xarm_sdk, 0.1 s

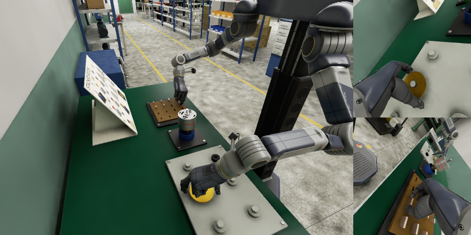R 404 -256 23, 24 0 -97, 0 100 0, 11, tips 15 28 124, 15 65 125, 6 44 74, -10 41 66, -21 39 60. L 547 310 21, -1 0 -100, -88 48 1, 92, tips 15 6 125, 24 -100 126, 6 -100 125, -10 -40 66, -21 -39 60. Base. Camera 745 612 564, -28 -77 -58, -94 35 -1
right.set_servo_cartesian([404.1, -256.3, 23.3, 180.0, 13.8, 180.0])
right.set_gripper_position(101)
right.move_thumb(15.4, 27.8, 124.1)
right.move_index(15.4, 64.8, 125.4)
right.move_middle(6.2, 43.5, 73.9)
right.move_ring(-9.9, 40.5, 65.8)
right.move_little(-21.0, 39.2, 59.6)
left.set_servo_cartesian([547.4, 309.6, 21.4, 179.6, -0.1, -118.5])
left.set_gripper_position(810)
left.move_thumb(14.8, 6.5, 124.6)
left.move_index(23.7, -99.6, 125.6)
left.move_middle(5.9, -100.4, 125.4)
left.move_ring(-9.5, -39.8, 65.9)
left.move_little(-20.9, -39.3, 59.5)
base.move(0.0, 0.0, 0.0)

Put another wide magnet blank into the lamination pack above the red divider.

right.set_servo_cartesian([404.9, -256.3, 23.8, 180.0, 13.8, 180.0])
right.set_gripper_position(75)
right.move_thumb(15.4, 28.8, 124.0)
right.move_index(15.4, 61.8, 124.4)
right.move_middle(6.2, 43.7, 74.1)
right.move_ring(-10.0, 40.5, 65.4)
right.move_little(-20.8, 39.5, 59.3)
left.set_servo_cartesian([547.5, 309.4, 21.5, 179.6, -0.2, -118.3])
left.move_thumb(14.9, 6.4, 124.7)
left.move_index(23.6, -99.4, 125.7)
left.move_middle(5.8, -100.6, 125.3)
left.move_ring(-9.5, -39.8, 65.8)
left.move_little(-21.5, -39.3, 59.2)
base.move(0.1, 0.0, 0.0)
